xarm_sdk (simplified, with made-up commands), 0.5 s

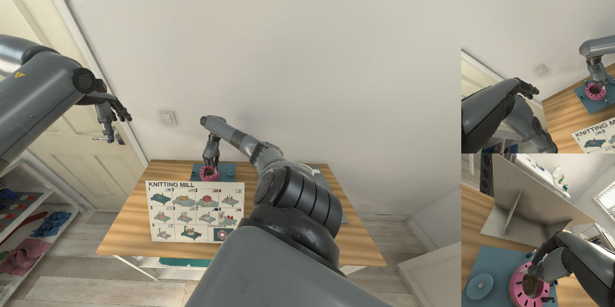R 481 -522 980, 0 -9 -100, -7 99 -9, 0, tips 24 38 124, 24 54 122, 6 44 75, -13 41 67. L 604 -233 1330, 0 1 -100, -65 76 0, 96, tips 17 13 122, 29 -106 123, 6 -107 125, -18 -107 121. Base. Head -58 42. Camera 94 -71 1587, 39 -63 -67, -85 -53 0
right.set_servo_cartesian([481.3, -522.3, 979.5, -175.0, -0.2, -176.0])
right.set_gripper_position(0)
right.move_thumb(24.2, 38.4, 123.7)
right.move_index(24.2, 54.4, 122.3)
right.move_middle(5.6, 44.2, 75.1)
right.move_ring(-13.1, 40.5, 66.8)
left.set_servo_cartesian([603.7, -232.7, 1330.3, 179.9, 0.4, -139.6])
left.set_gripper_position(850)
left.move_thumb(16.9, 12.7, 122.0)
left.move_index(29.1, -106.0, 123.5)
left.move_middle(5.6, -106.9, 124.6)
left.move_ring(-18.0, -107.0, 121.0)
base.move(0.0, 0.0, 0.0)
head.move(-58.0, 42.1)

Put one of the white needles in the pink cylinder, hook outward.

right.set_servo_cartesian([481.5, -522.9, 969.1, -175.0, -0.1, -176.0])
right.move_thumb(25.2, 45.2, 121.5)
right.move_index(23.8, 49.0, 120.4)
right.move_middle(5.6, 44.3, 75.1)
right.move_ring(-13.1, 40.5, 66.0)
left.set_servo_cartesian([603.8, -232.7, 1330.3, 179.9, 0.4, -139.6])
base.move(-0.1, 0.0, 0.0)
